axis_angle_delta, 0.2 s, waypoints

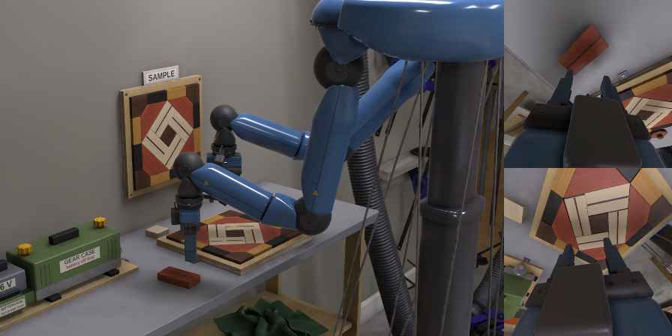R 477 169 141, 1 1 -100, -70 -71 -1, 57. L 395 386 73, 1 0 -100, 72 -70 1, 54. Base. Camera -868 1646 852, 61 -73 -30, -76 -64 0

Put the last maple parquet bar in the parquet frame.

right position: -2.1 0.3 2.6; rotation: 0.77 -0.64 0.00 2.9
left position: 0.0 0.0 0.0
base: 0.0 0.0 0.0
